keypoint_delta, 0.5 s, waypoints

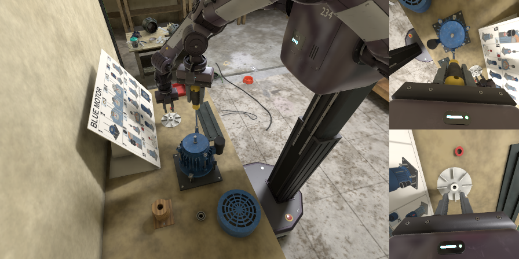R -158 737 793, 0 100 0, 97 0 23, 26. L -11 463 550, -2 100 -1, -97 -1 24, 33. Base. Camera 821, -2 75 66, 100 3 0

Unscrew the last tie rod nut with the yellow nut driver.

R499500501501499500501499501 L502502503543500469465500527 B500500500
